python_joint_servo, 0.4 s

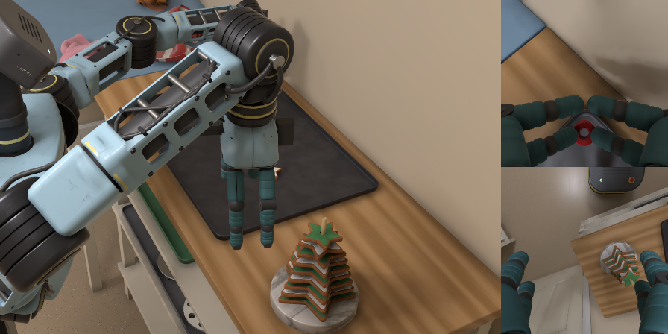R joints -17 145 50 75 140 -115 -60, 398 -257 370, 0 0 -100, 0 100 0, 112, tips 19 -66 131, 19 66 131, -19 66 131, -19 -66 131. L joints 100 59 -108 39 -104 64 -39, 560 703 48, 23 50 -83, 91 -42 0, 2, tips 19 10 106, 19 -8 106, -19 -14 109, -19 14 109. Torso joints 552. Base. Camera 310 -882 912, 12 78 -61, 99 -12 4
right.servo_j([-0.296, 2.534, 0.866, 1.301, 2.452, -2.013, -1.049])
right.gripper.move(0.112)
right.move_thumb(0.019, -0.066, 0.131)
right.move_index(0.019, 0.066, 0.131)
right.move_middle(-0.019, 0.066, 0.131)
right.move_ring(-0.019, -0.066, 0.131)
left.servo_j([1.744, 1.026, -1.893, 0.674, -1.818, 1.125, -0.689])
left.gripper.move(0.002)
left.move_thumb(0.019, 0.010, 0.106)
left.move_index(0.019, -0.008, 0.106)
left.move_middle(-0.019, -0.014, 0.109)
left.move_ring(-0.019, 0.014, 0.109)
torso.move(0.552)
base.move(0.000, 0.000, 0.000)

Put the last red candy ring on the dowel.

right.servo_j([-0.295, 2.533, 0.866, 1.302, 2.452, -2.012, -1.049])
left.servo_j([1.799, 1.033, -1.892, 0.700, -1.840, 1.176, -0.691])
left.move_index(0.019, -0.008, 0.105)
left.move_middle(-0.019, -0.008, 0.105)
left.move_ring(-0.019, 0.008, 0.105)
